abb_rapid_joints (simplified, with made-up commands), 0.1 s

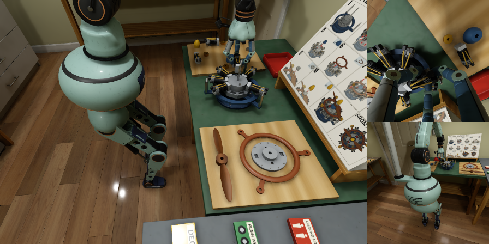R joints 9 25 110 0 38 -29, 439 -79 906, -1 -3 -100, 94 34 -2, 21, tips 0 -20 145, 14 8 144, -16 11 145. Torso joints 269. Base. Camera 194 -765 1342, 3 67 -74, 100 -8 -4
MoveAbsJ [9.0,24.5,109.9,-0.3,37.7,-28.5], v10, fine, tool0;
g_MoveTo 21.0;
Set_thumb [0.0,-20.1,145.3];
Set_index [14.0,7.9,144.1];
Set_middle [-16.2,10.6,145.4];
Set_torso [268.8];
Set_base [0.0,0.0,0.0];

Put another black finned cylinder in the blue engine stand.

MoveAbsJ [8.7,25.4,109.5,-1.0,37.7,-27.2], v40, fine, tool0;
g_MoveTo 6.2;
Set_thumb [0.0,-1.4,136.0];
Set_index [-5.2,-2.5,131.9];
Set_middle [6.8,-6.4,129.5];
Set_base [0.0,-0.2,0.0];
